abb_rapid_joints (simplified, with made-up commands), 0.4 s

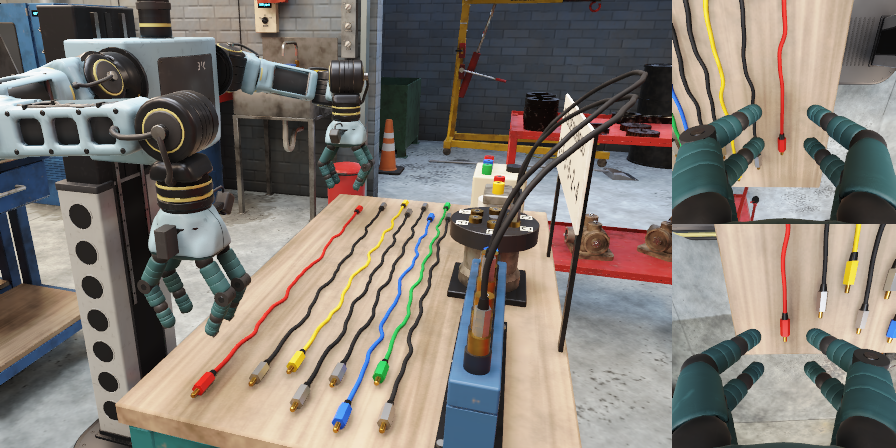R joints 20 86 -18 96 87 -92 8, 413 -495 101, 0 1 -100, 100 -1 0, 41, tips 18 -28 131, 19 28 131, -19 28 131, -19 -28 131. L joints 72 39 -71 114 80 -102 71, 416 114 101, 1 0 -100, -100 1 -1, 41, tips 19 29 131, 19 -28 131, -19 -28 131, -19 28 131. Torso joints 636. Base. Camera 736 -985 417, -28 90 -34, 95 30 0
T_ROB_R: MoveAbsJ [20.2,86.3,-17.8,96.3,87.1,-92.4,8.0], v10, fine, tool0;
T_ROB_R: g_MoveTo 40.6;
T_ROB_R: Set_thumb [18.4,-28.5,131.0];
T_ROB_R: Set_index [18.6,28.4,130.9];
T_ROB_R: Set_middle [-18.6,28.3,130.9];
T_ROB_R: Set_ring [-18.6,-28.4,130.7];
T_ROB_L: MoveAbsJ [72.4,39.1,-71.2,114.2,79.8,-101.9,71.1], v10, fine, tool0;
T_ROB_L: g_MoveTo 40.6;
T_ROB_L: Set_thumb [18.5,28.7,131.2];
T_ROB_L: Set_index [18.6,-28.1,131.1];
T_ROB_L: Set_middle [-18.6,-27.8,131.3];
T_ROB_L: Set_ring [-18.6,28.3,131.2];
Set_torso [635.8];
Set_base [0.0,0.0,0.0];

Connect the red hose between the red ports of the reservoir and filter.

T_ROB_R: MoveAbsJ [19.8,86.7,-17.8,96.1,87.6,-91.9,7.6], v100, fine, tool0;
T_ROB_R: g_MoveTo 41.0;
T_ROB_R: Set_thumb [18.4,-28.7,130.9];
T_ROB_R: Set_index [18.6,28.8,130.6];
T_ROB_R: Set_middle [-18.6,28.4,130.8];
T_ROB_R: Set_ring [-18.6,-28.5,130.7];
T_ROB_L: MoveAbsJ [72.5,38.7,-71.3,114.2,79.8,-102.1,71.4], v100, fine, tool0;
T_ROB_L: g_MoveTo 41.3;
T_ROB_L: Set_thumb [18.5,29.2,130.8];
T_ROB_L: Set_index [18.6,-28.7,131.4];
T_ROB_L: Set_middle [-18.6,-28.2,131.3];
T_ROB_L: Set_ring [-18.6,28.0,131.2];
Set_base [4.0,37.9,0.0];
